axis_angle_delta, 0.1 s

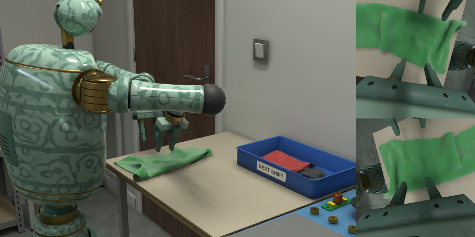R 402 -42 886, -11 33 -94, 99 0 -12, 47. L 415 93 886, -10 -33 -94, -99 0 10, 48. Base. Camera -459 -1491 1491, 51 81 -28, 84 -54 -2

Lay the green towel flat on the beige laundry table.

right position: -5.2 0.1 -0.6; rotation: -0.02 1.00 -0.03 2.3
left position: -4.7 0.1 -0.7; rotation: 0.00 1.00 -0.03 2.5
base: 0.0 0.0 0.0
